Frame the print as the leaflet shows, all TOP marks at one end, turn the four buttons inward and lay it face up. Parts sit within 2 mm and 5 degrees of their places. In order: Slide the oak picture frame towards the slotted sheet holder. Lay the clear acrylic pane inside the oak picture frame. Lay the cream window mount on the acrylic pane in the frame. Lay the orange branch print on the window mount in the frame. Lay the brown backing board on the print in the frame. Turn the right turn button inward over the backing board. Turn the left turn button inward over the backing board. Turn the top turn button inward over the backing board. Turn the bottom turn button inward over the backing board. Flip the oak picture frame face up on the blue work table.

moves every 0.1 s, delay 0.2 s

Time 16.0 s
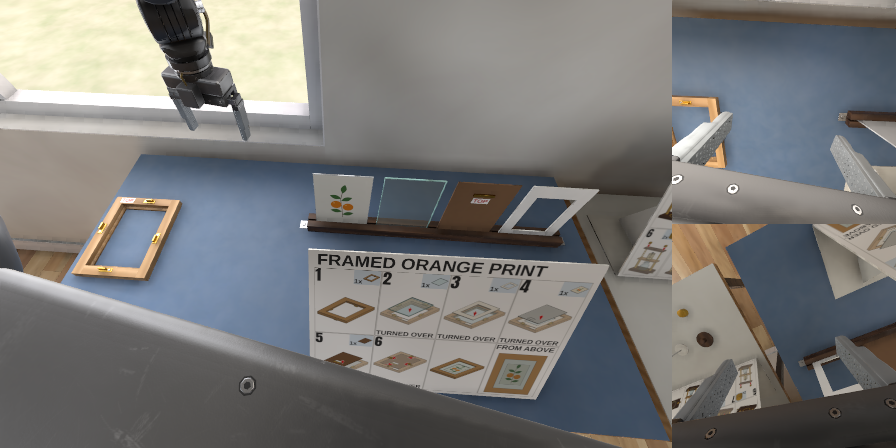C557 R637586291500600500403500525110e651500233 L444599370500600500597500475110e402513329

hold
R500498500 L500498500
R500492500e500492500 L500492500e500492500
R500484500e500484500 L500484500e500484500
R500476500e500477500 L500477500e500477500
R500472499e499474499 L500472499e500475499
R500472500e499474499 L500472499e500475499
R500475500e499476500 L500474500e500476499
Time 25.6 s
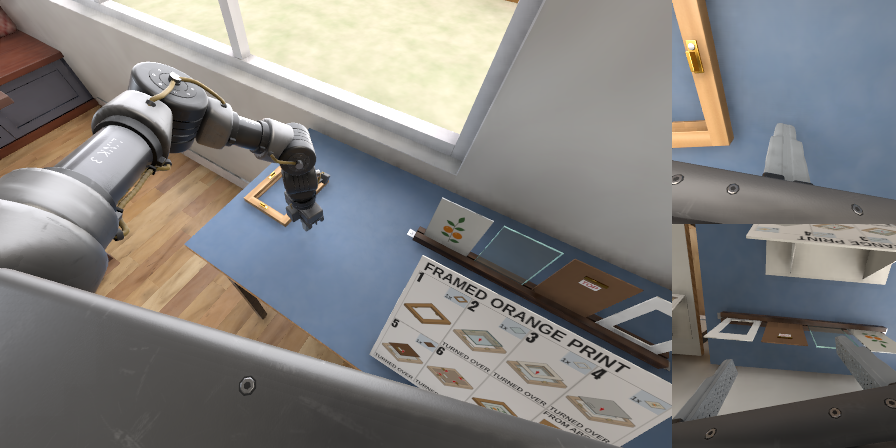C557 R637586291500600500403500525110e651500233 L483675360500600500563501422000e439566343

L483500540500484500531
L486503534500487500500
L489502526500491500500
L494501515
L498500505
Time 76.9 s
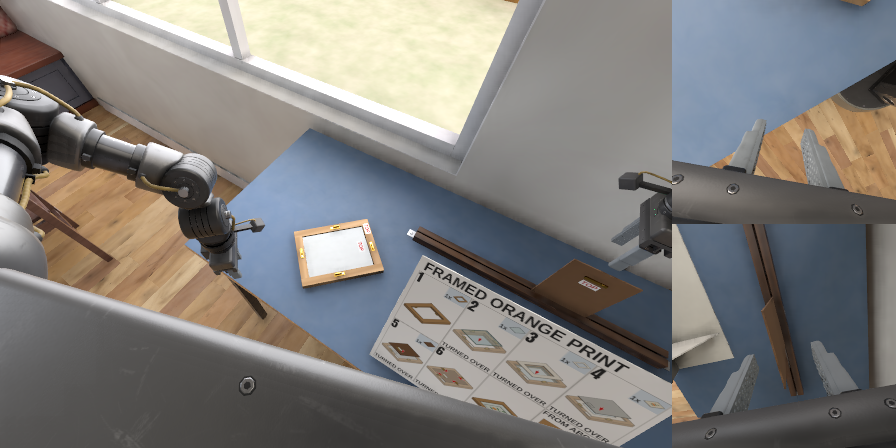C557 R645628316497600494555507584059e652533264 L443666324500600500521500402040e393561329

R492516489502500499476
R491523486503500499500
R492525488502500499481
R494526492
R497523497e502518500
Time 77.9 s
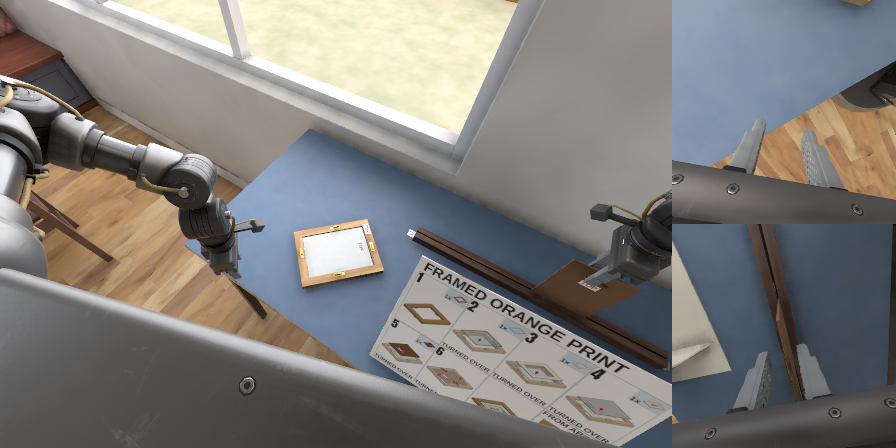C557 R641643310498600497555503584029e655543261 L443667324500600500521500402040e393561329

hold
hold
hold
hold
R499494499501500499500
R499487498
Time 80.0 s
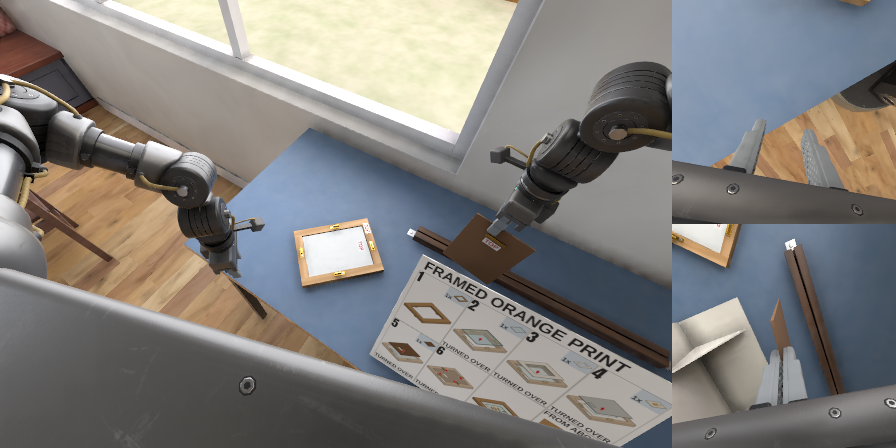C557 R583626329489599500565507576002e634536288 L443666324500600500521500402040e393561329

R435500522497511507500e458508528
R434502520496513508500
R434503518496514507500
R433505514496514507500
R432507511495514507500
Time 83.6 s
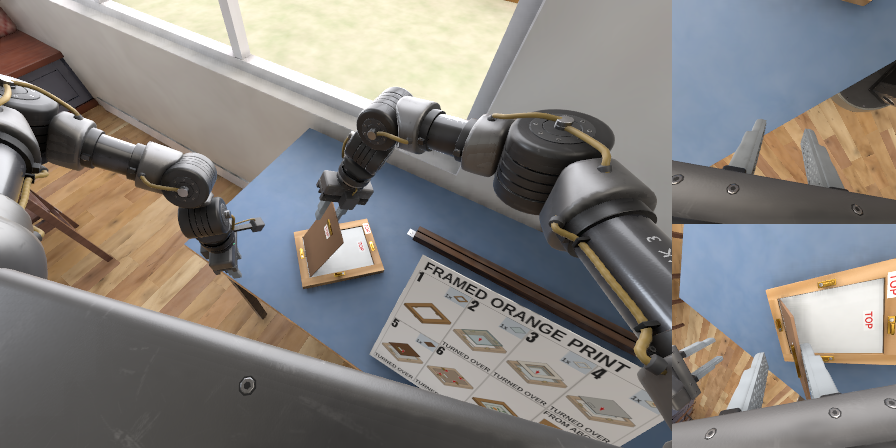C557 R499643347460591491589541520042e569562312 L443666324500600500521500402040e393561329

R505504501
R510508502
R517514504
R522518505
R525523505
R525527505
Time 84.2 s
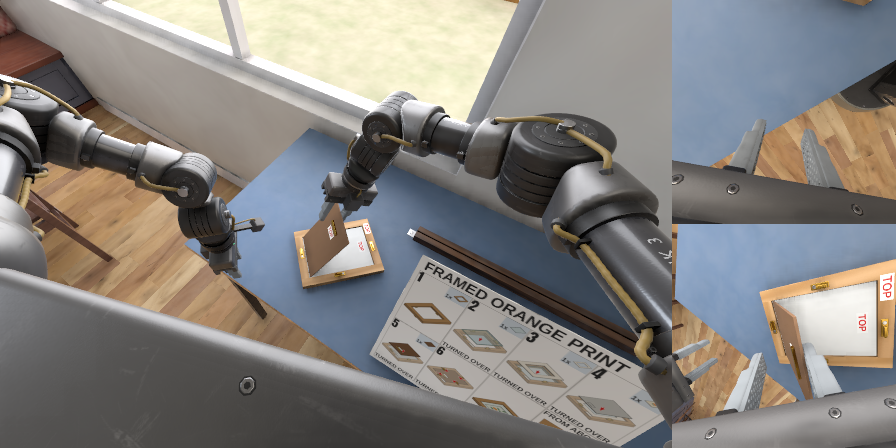C557 R502646348460591491589541520042e571563312 L443666324500600500521500402040e393561329

R523532504
R520533504
R517534503
R513531503
R509528502
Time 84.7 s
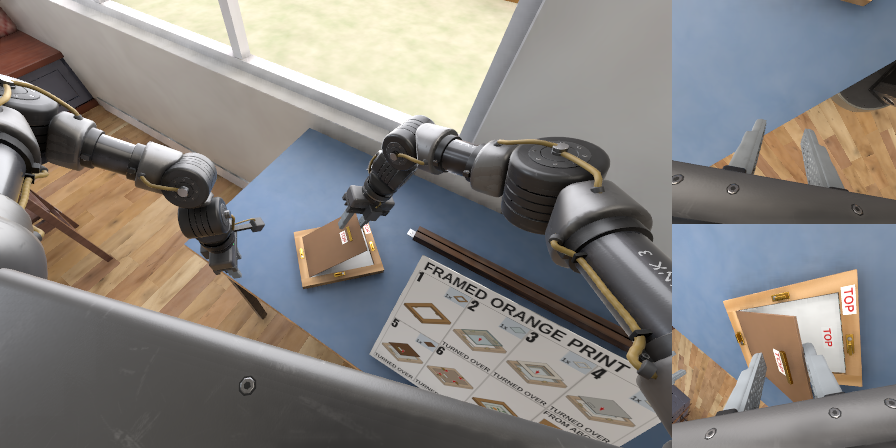C557 R514661350460591491589541520042e574571310 L443666324500600500521500402040e393561329

R506523501
R503515500
R502510500
R503505501
R505502501
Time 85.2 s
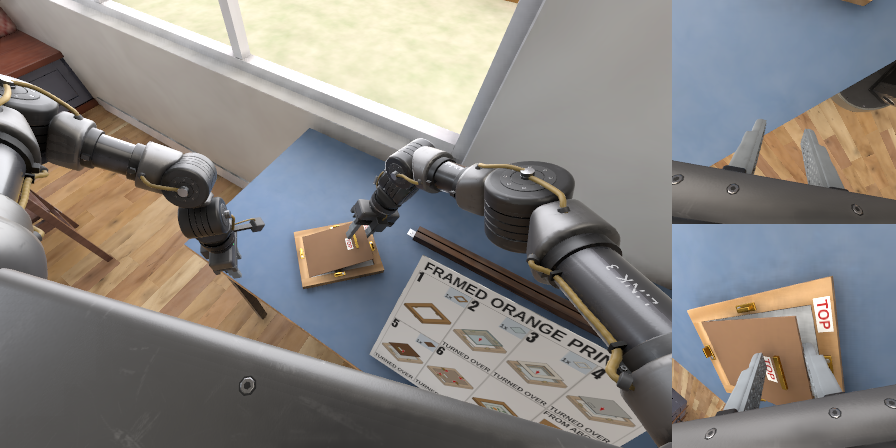C557 R519674351460591491589541520042e570579308 L443666324500600500521500402040e393561329

R506500501
R506499501
R506499501
R507499502
R508498502
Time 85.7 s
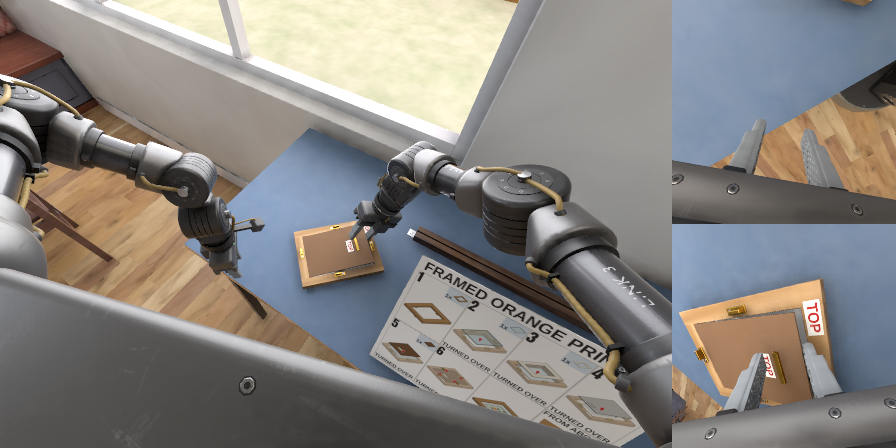C557 R521675352460591491589541520042e570580307 L443666324500600500521500402040e393561329

R509497502
hold
R503499500
hold
hold
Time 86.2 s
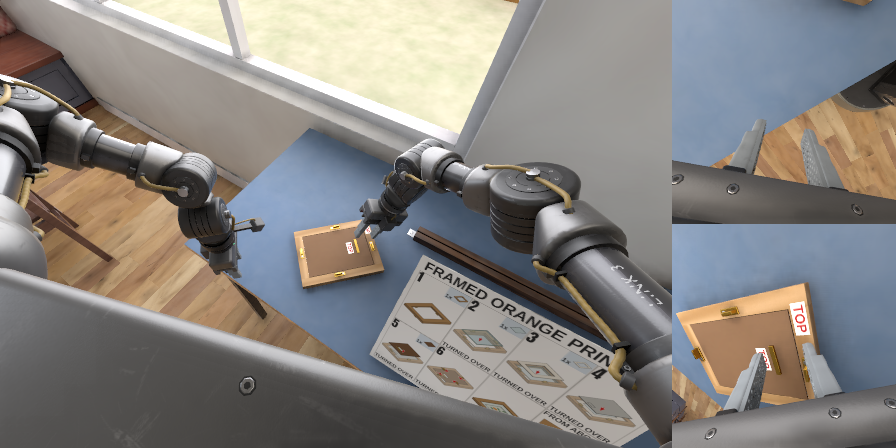C557 R525674353460591491589540520042e572579308 L443666324500600500521500402040e393561329

hold
R502490499 L506492500
R506480498 L515484500500500500497
R517471495 L530483500
R529470489 L543488500
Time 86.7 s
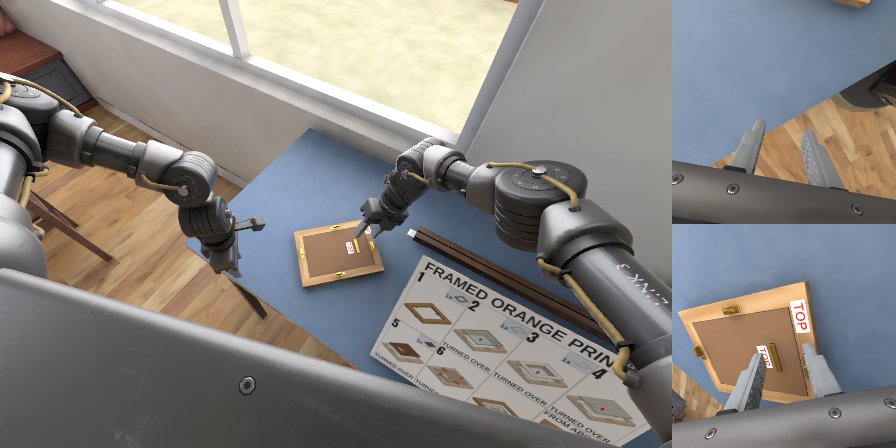C557 R525672352461591491589540520042e574578308 L445664324500600500521500402040e394561329

R543471485 L554495500500500500496
R553475481 L559501501500499500493e564503523
R559481478 L559506500e564508518
R558486477 L558509500500499500497e563511512
R554491479 L557513499
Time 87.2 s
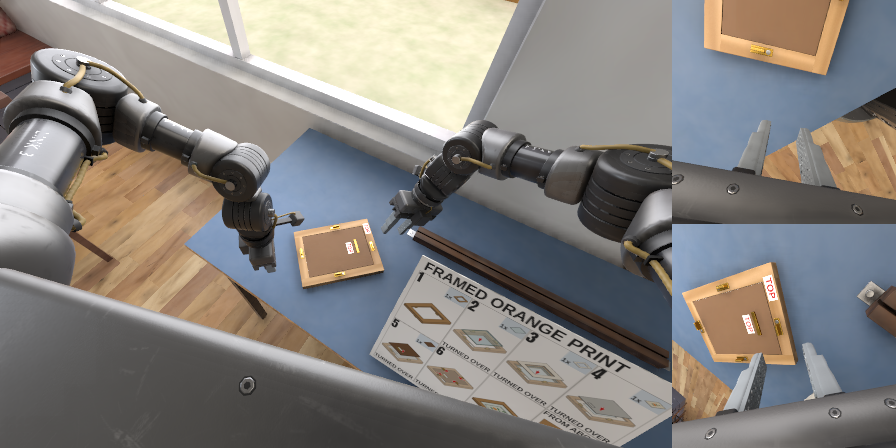C557 R543658346461592492589540520042e599569306 L468661325500600500521500402030e414560340

R547493482 L557516500
R537497486 L552518500500500500500
R528498490e520492487 L548519501500500500497
R515499494 L538517500
L528513500
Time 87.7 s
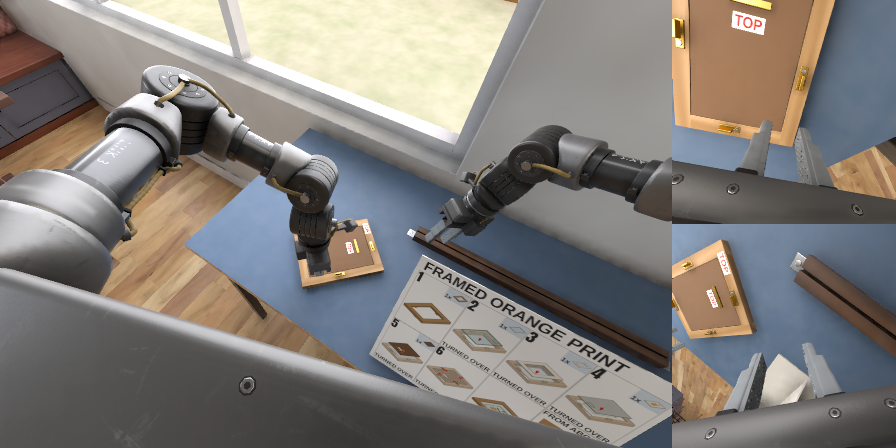C557 R567654337460591492589541520042e622564296 L496668325500600500522500402024e444567343

L514508500
R499500500
L500500500
hold
hold
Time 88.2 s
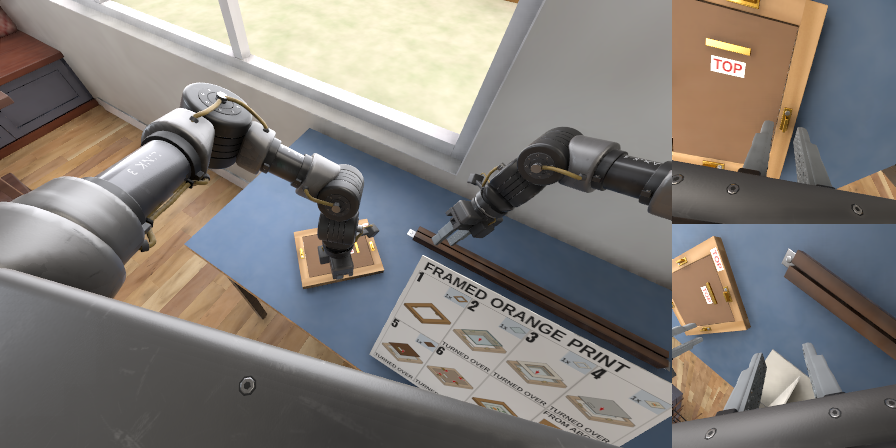C557 R570654336460591491589541520042e625563294 L506673325500600500522500402024e456573341

L501506500501499500497
L502512499501499500496e504505498
L501514499
L500509500500500500480
L500505500
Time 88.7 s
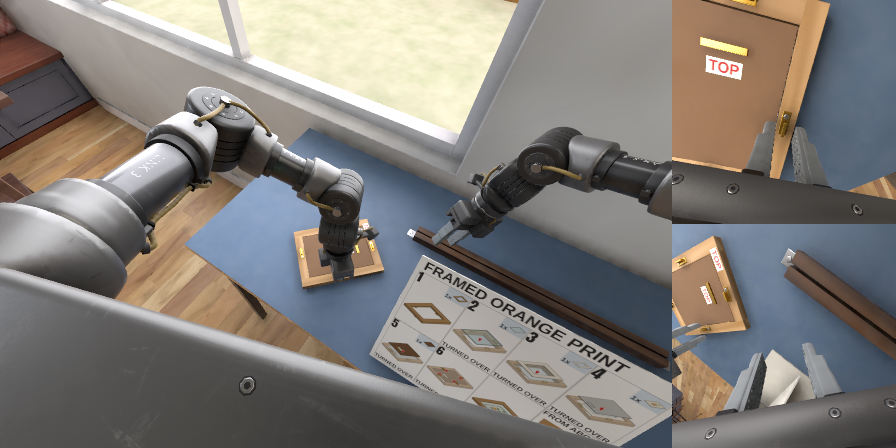C557 R570654336460591491589541520042e625563294 L506676325500600500523500403020e457574340

hold
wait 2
L500503500
L500504500500502500500
L500505501500512500500
L500505503500526500500
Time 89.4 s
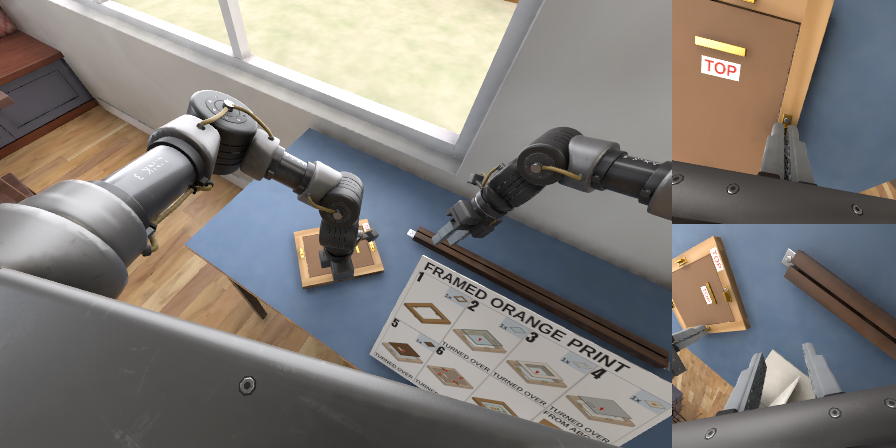C557 R570654336460591491589541520042e625563294 L506678325500600500523500403003e458575340

L501505505500541500500
L501505506500552500500e510487502
L503505506500556500500
L504505506500558500500e509494500
L505505505500556500500e506499499
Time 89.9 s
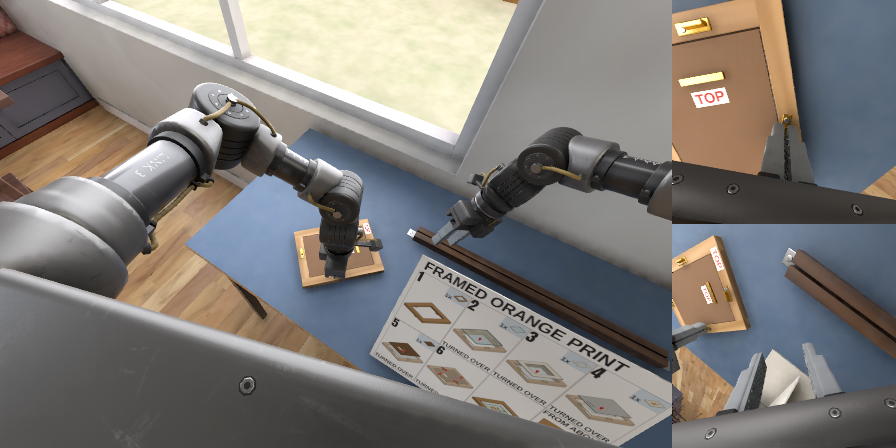C557 R570654337460591491589540520042e625563294 L507678327500600501474500404003e460572341

L505505504500553500500e504504498
L505505502500546500500e505503498
L504504501500535500500
L503503501500520500500
L501502500500508500515
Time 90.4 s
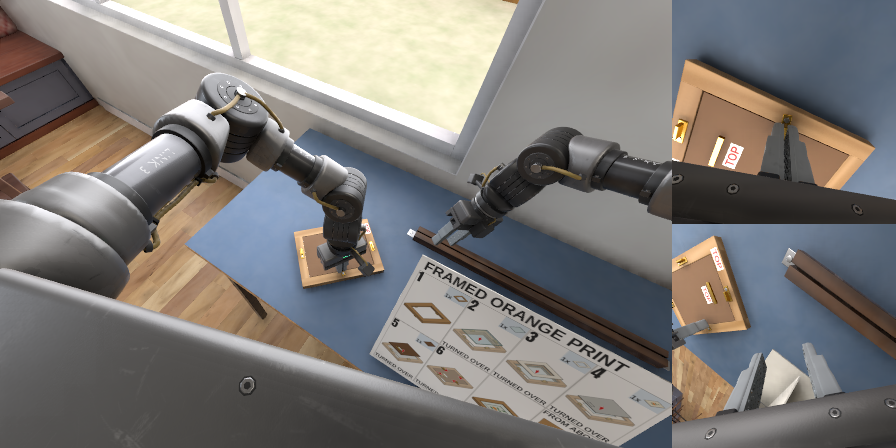C557 R570654337460591491589540520042e625563294 L508678329500600500407500462003e463569341

hold
hold
L500501500500501500500
L500498501
L500490505500499500500e493497502
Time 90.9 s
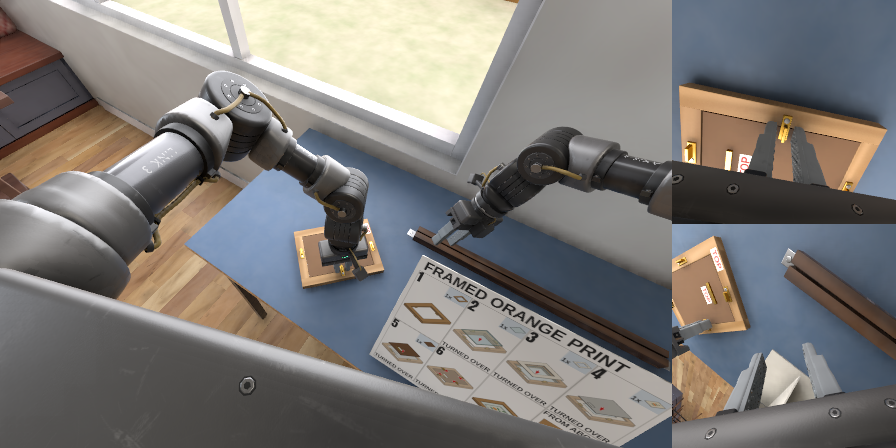C557 R570654336460591491589541520042e625563294 L509678329500600500402500478018e464568341

L499483510500495500500e486495504
L498484516500484500500
L497490520500472500503
L497494523500462500500
L496497525500457500500
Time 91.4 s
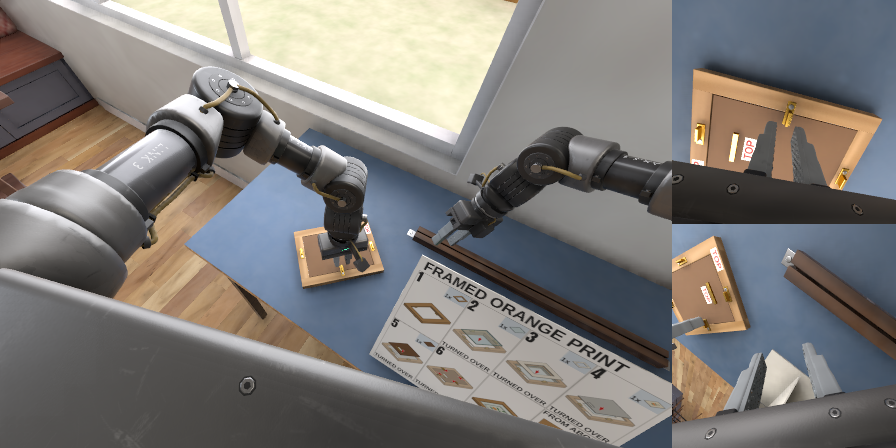C557 R570654336460591491589541520042e625563294 L508673333500600500405500470018e460567342

L497499525500456500500
L497500527500455500500
L497500528500455500500
L497501528500456500500e497507498
L496502528501459500503e501504499
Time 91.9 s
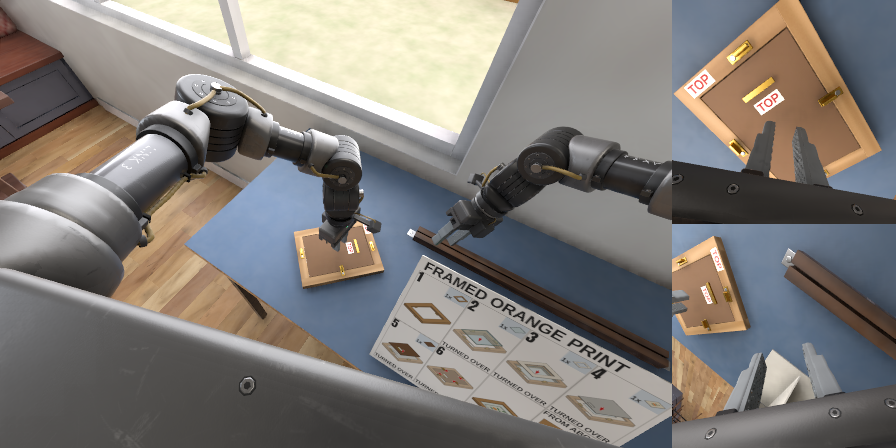C557 R570654336460591491589541520042e625563294 L507672346500600500448500414021e455570342

L497503528501463500500e502505498
L497503524500472500500
L497502520500479500500
L498501512500488500500
hold
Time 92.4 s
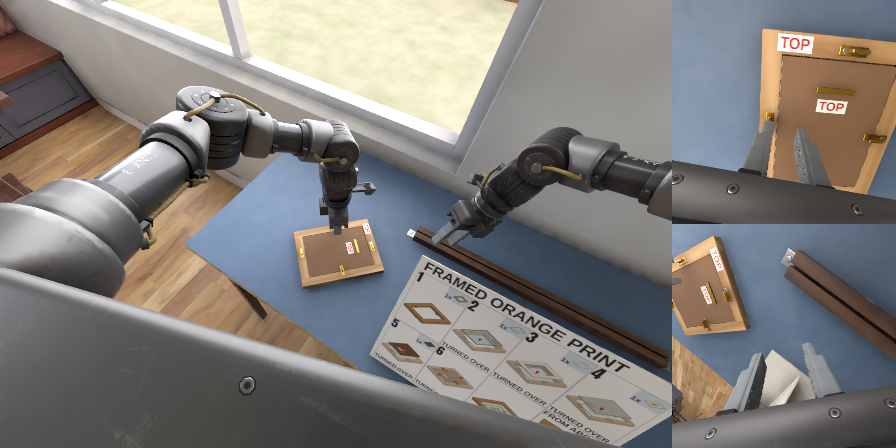C557 R570654336460591491589541520042e625563294 L505673359500600500513500401024e455574341

hold
hold
L500499500
hold
hold
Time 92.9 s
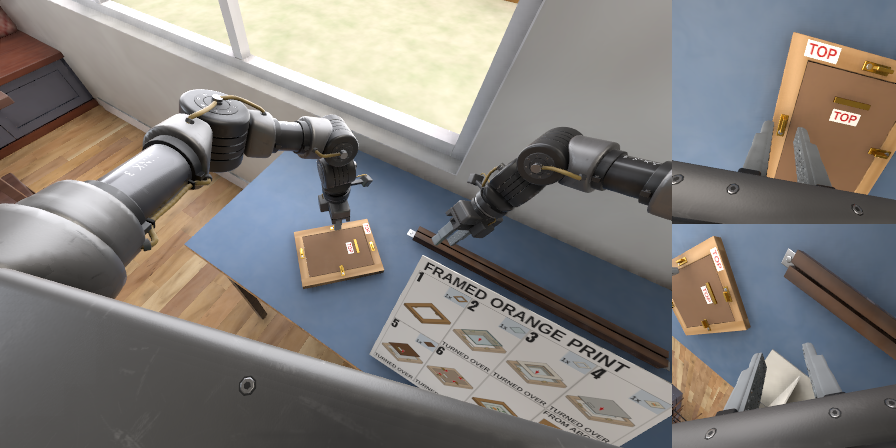C557 R570654336460591491589541520042e625563294 L504673362500600500523500403024e456574341

hold
L501507501501501500497
L501514501501501500496
L500515500
L500509501500500500479
L500505500
hold
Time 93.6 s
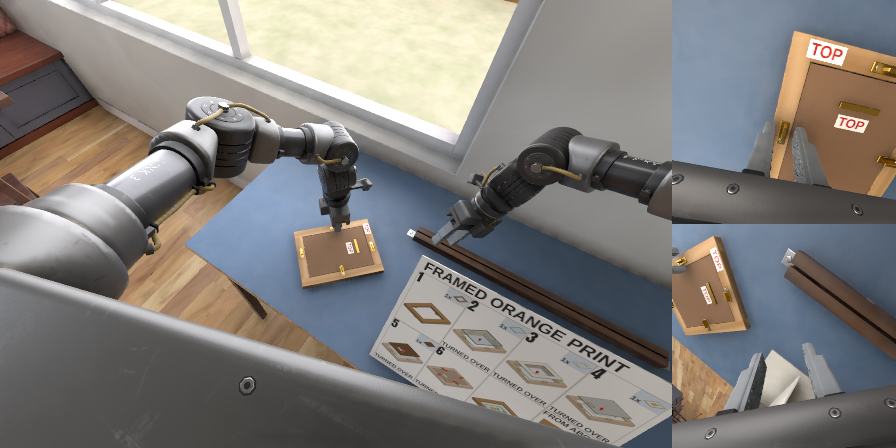C557 R570654336460591491589541520042e625563294 L505677363500600501522500403013e457577339

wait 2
L500503499
L500505499500502500500
L500505498500513500500
L500505496500526500500
L500505494500541500500
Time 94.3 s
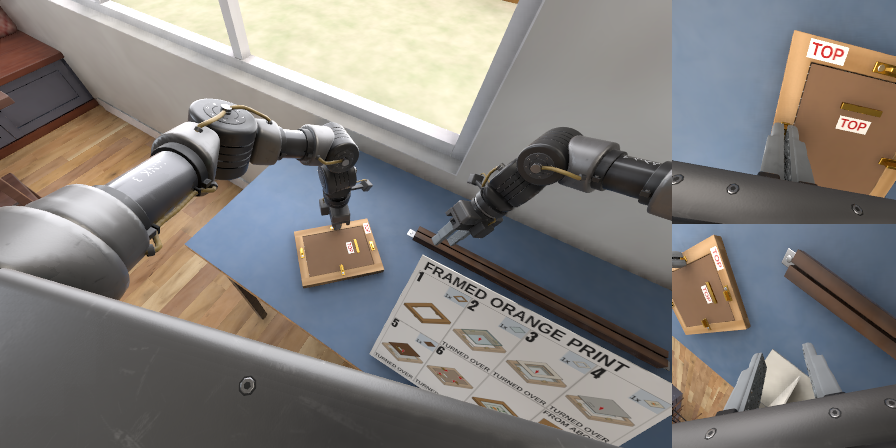C557 R570654337460591491589541520042e625563294 L505678363500600501521501402003e458577340

L499505493499551500500e504489503
L497505493499557501500e505486503
L496505494500558501500e505486503
L495505495500557501500e504487502
L495505496500553501500
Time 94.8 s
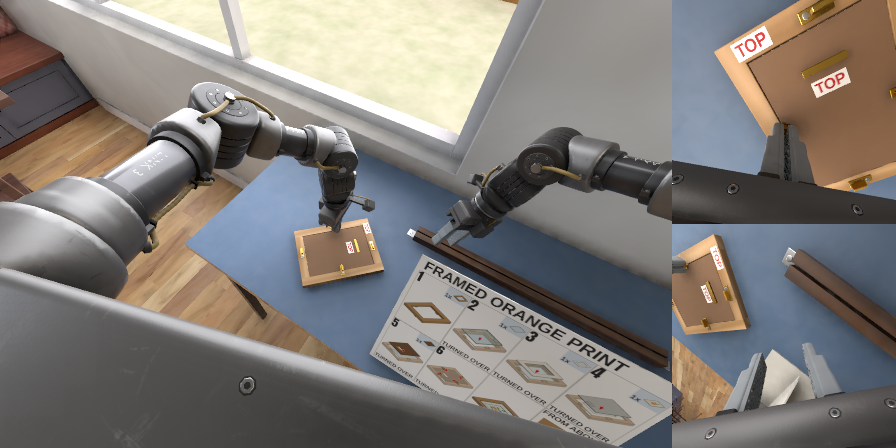C557 R570654337460591491589540520042e625563295 L504678361500600501446501416003e459572341

L495505498500545501500e503496501
L496505499500535500500e500500501
L498504499500521500500e499501500
L499502500500509500515
hold
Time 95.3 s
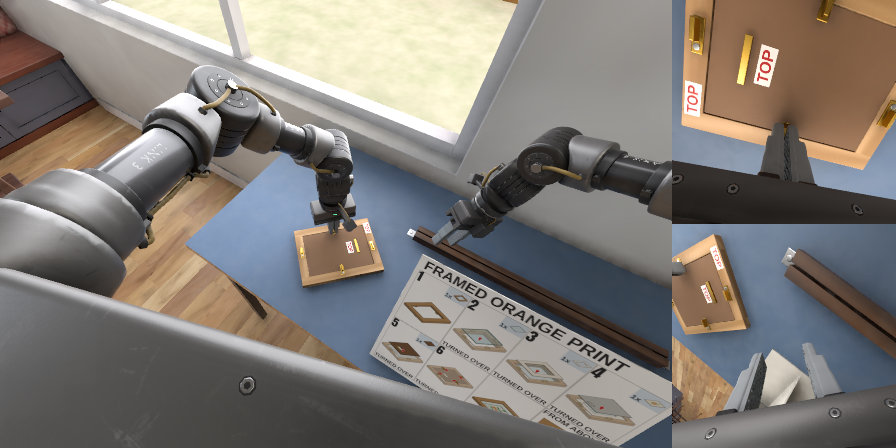C557 R570654337460591491589541520042e625563295 L502678359500600500403500476003e460567342

hold
hold
L501498500
L506490497
L513482493500500500503
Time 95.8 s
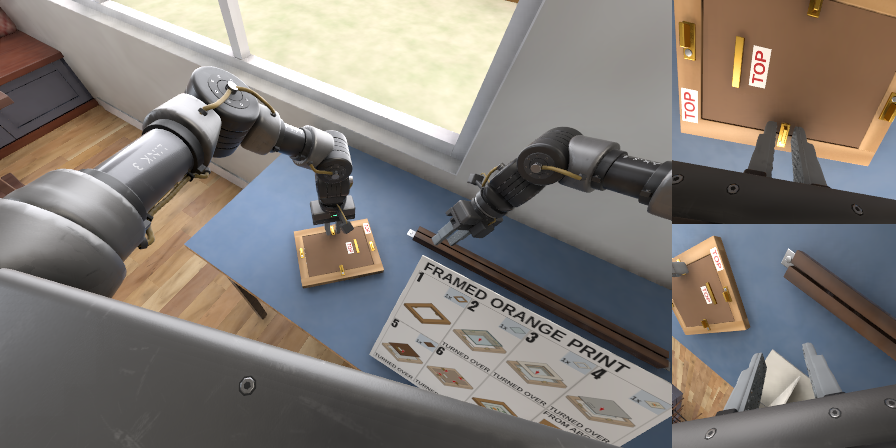C557 R570654336460591491589541520042e625563294 L502678359500600500402500480018e459567342

L528482487
L540489482500499500500
L548496478
L548500478500499500503
L540503481
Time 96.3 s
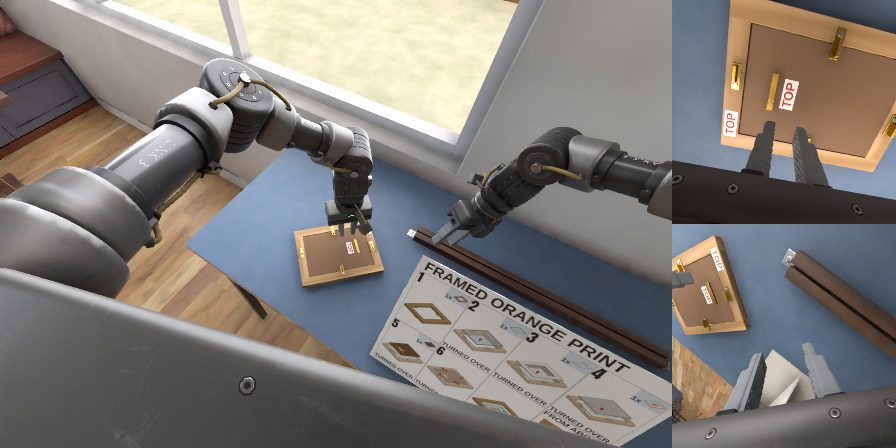C557 R570654336460591491589541520042e625563294 L515672353500600500402501479021e466564341

L531503485
L517502492
hold
hold
hold
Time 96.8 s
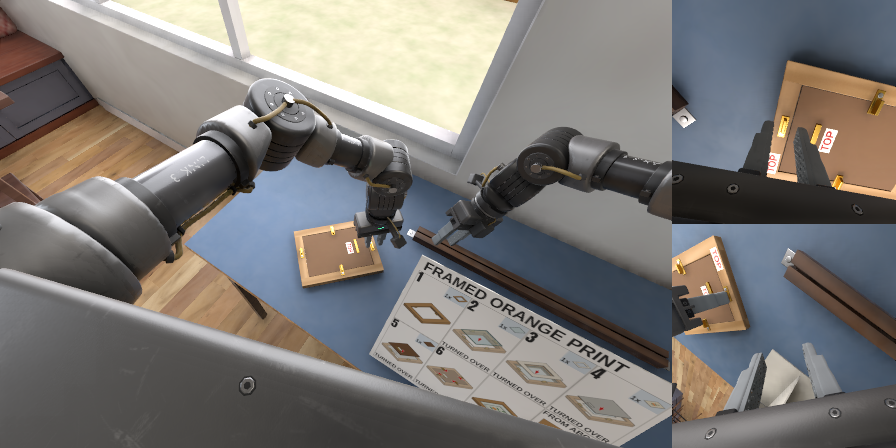C557 R570654336460591491589541520042e625563294 L530673346500600500402500478024e481568335

hold
hold
L500501500
hold
hold
hold
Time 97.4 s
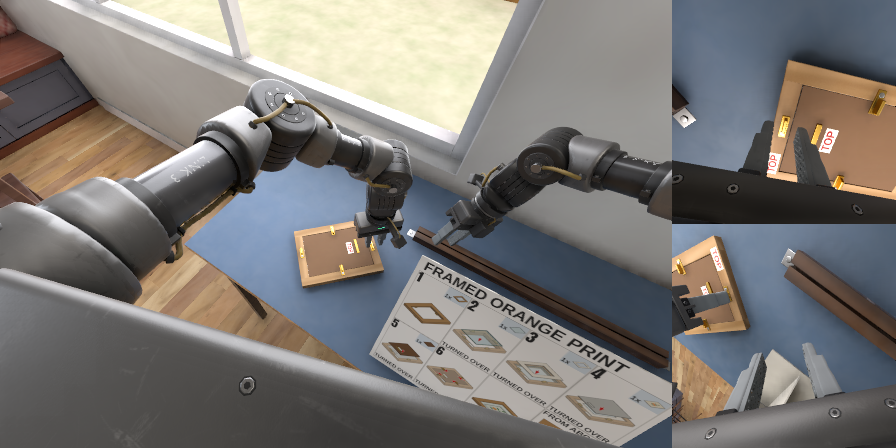C557 R570654336460591491589541520042e625563294 L530673346500600500402500478024e481568335

L499506500500500500497
L499513500
L499514499
L499509500500500500479
hold
L500501500
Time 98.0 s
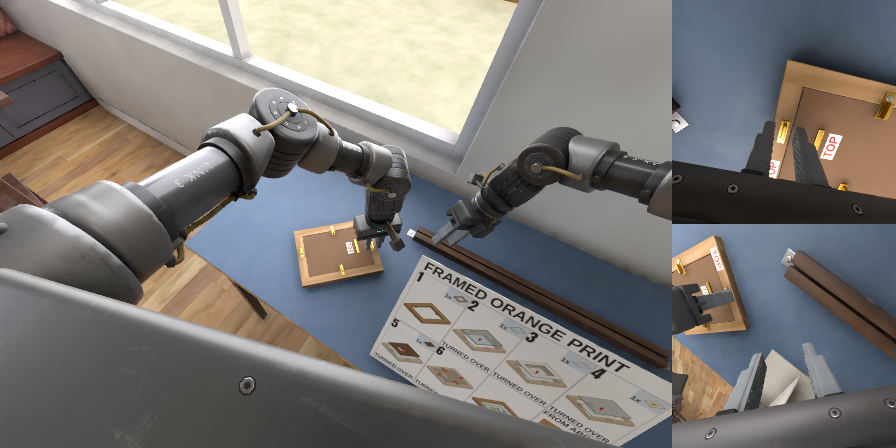C557 R570654336460591491589541520042e625563294 L530677346500600500402500478021e482571334

L500501500
hold
L500503500
L500504500500502500500
L498505500500512500500
L497505500500525500500
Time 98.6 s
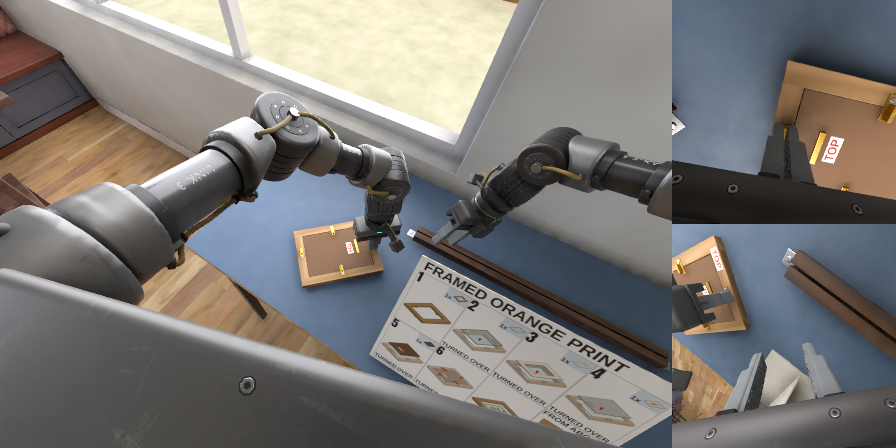C557 R570654337460591491589541520042e625563294 L530678346500600500402500478003e483572334

L495505501500541500500e500497501
L494505501500552500500e498499502
L494505503500557500500e497501501
L494505504500558500500e496503501
L495505505500557500500e497503501
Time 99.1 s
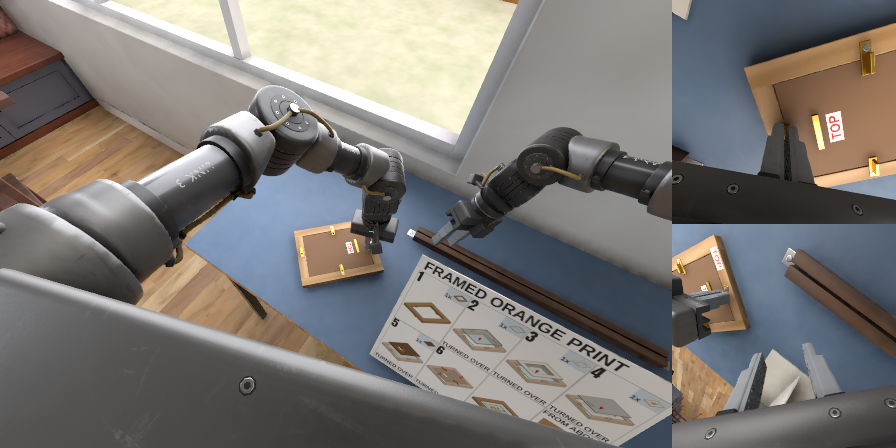C557 R570654337460591491589540520042e625563295 L528678347500600500407500537003e482570335

L497505505500553500500e499502500
L498505505500545500500e499503499
L499504504500535500500e501502499
L500503502500520500500e501501499
L500502501500509500515
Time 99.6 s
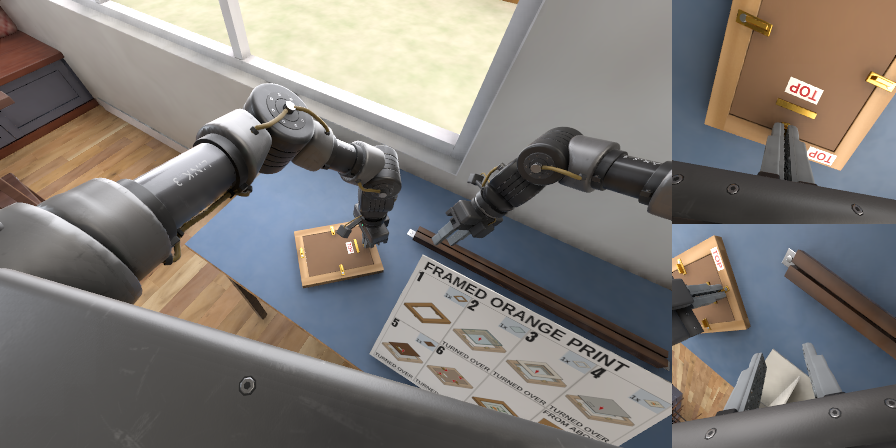C557 R570654337460591491589540520042e625563294 L526678349500600500468500595003e481569336

hold
hold
hold
L499497500
L494490499501499500500
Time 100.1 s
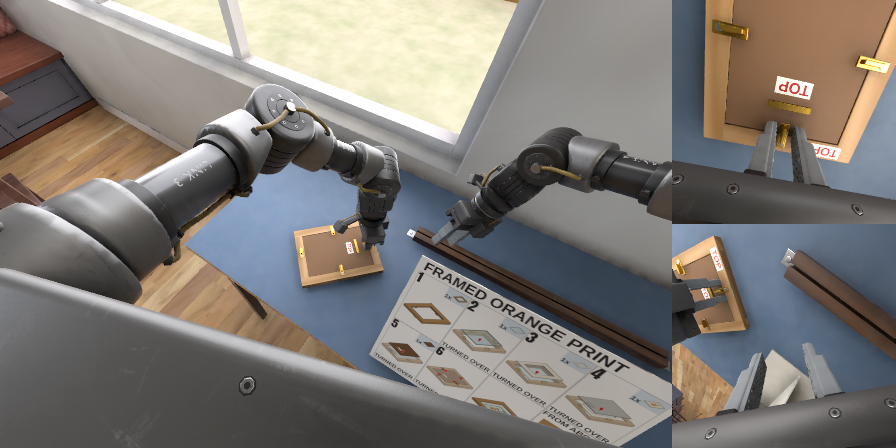C557 R570654336460591491589541520042e625563294 L526679349500600500480500598018e481570335

L486483498501496500500
L478483497500485500500
L472488496499472500503
L467494495499462500500
L465497495500457500500
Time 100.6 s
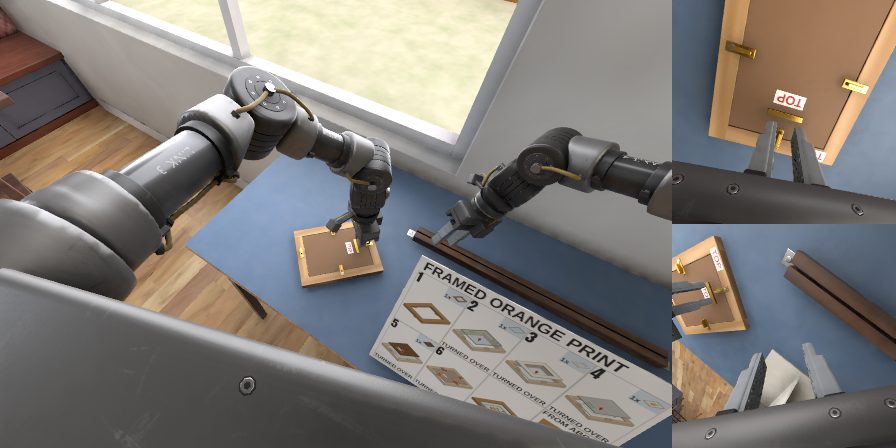C557 R570654336460591491589541520042e625563294 L520673348500600501467499594018e474565339

L463498495500455500500
L463499494500455500500
L461501494500455500500
L461502494500455500500e458507501
L460503494500458500503
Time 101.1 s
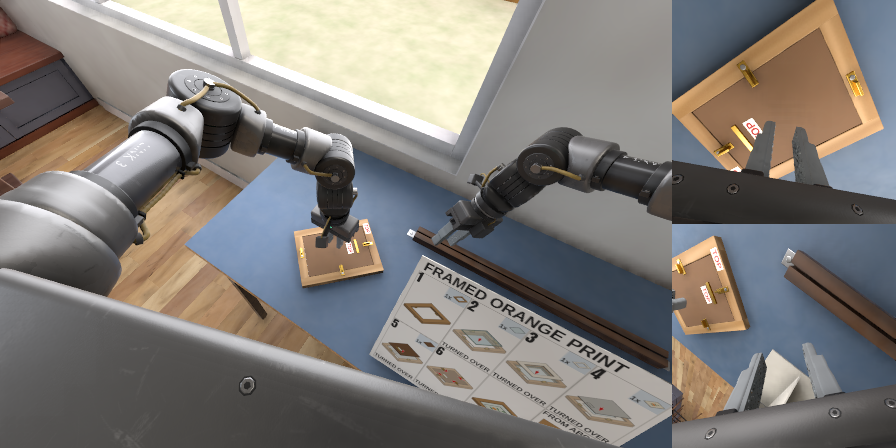C557 R570654336460591491589541520042e625563294 L502672345500600500411500547021e453568342

L462503495500463500500
L466503495500471500500
L472503496499479500500
L483502497499489500500
hold
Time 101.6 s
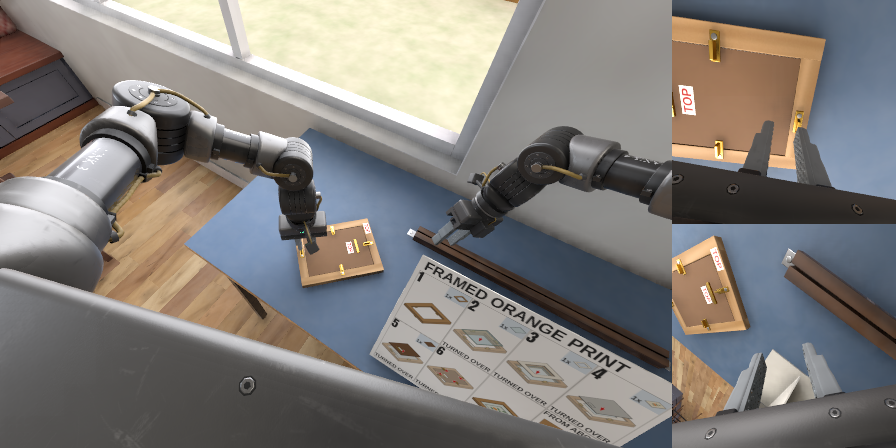C557 R570654336460591491589541520042e625563294 L483672342500600501401500485024e433572341

hold
L501500500500500501500
hold
hold
L499507500500500500497
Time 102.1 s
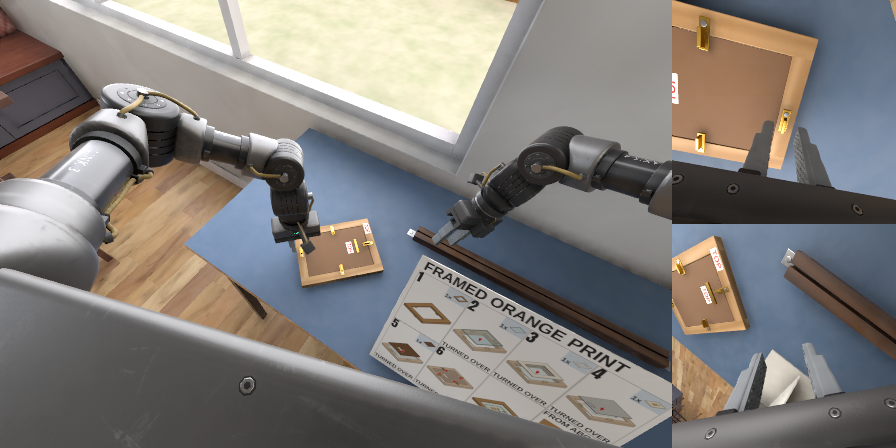C557 R570654336460591491589541520042e625563294 L480673342500600500402500478024e428572341

L499514501500500500496
L499515501
L500510500500500499480
L500504500
hold
